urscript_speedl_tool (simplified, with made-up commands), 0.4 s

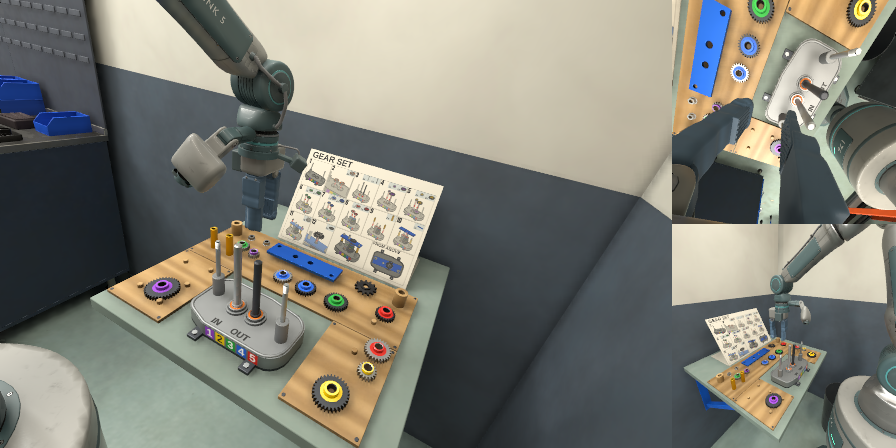R -112 294 533, 0 100 -4, -32 -4 -95, 39. Base. Camera 503, 7 45 89, 99 -16 0

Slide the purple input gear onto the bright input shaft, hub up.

speedl(in_tool([-0.102, -0.162, 0.113, -0.06, -0.01, 0.01]), a=5)
rq_move(144)
set_base([0.000, 0.000, 0.000])
